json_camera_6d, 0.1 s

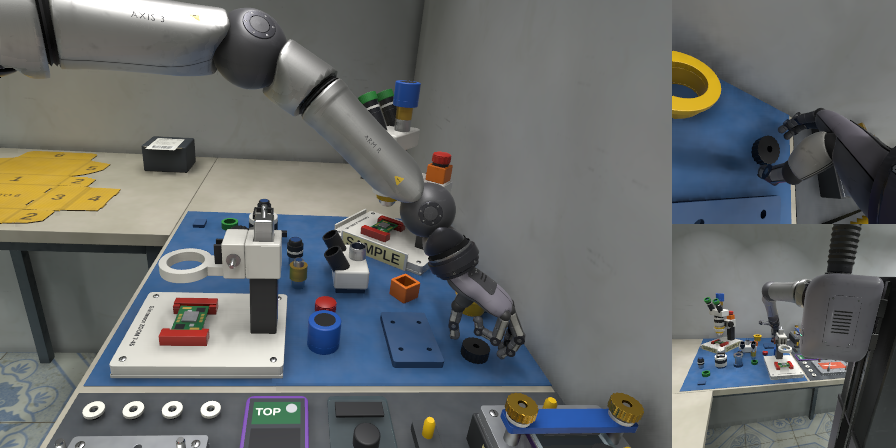R 198 160 606, -7 91 41, 90 24 -38, 51, tips 12 8 104, 20 71 105, 5 71 105, -8 34 56. Base. Camera 413, 7 -91 -42
{"arm": {"position": [0.198, 0.160, 0.606], "rotation": [0.439, -0.344, 0.830, 0.896, 0.235, -0.376], "gripper": 0.051, "thumb": [0.012, 0.008, 0.104], "index": [0.020, 0.071, 0.105], "middle": [0.005, 0.071, 0.105], "ring": [-0.008, 0.034, 0.056]}, "base": [0.000, 0.000, 0.000]}

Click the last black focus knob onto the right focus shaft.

{"arm": {"position": [0.197, 0.172, 0.617], "rotation": [0.439, -0.347, 0.829, 0.896, 0.234, -0.377], "gripper": 0.028, "thumb": [0.012, 0.019, 0.104], "index": [0.020, 0.059, 0.105], "middle": [0.005, 0.060, 0.105], "ring": [-0.008, 0.034, 0.056]}, "base": [0.000, 0.000, 0.000]}
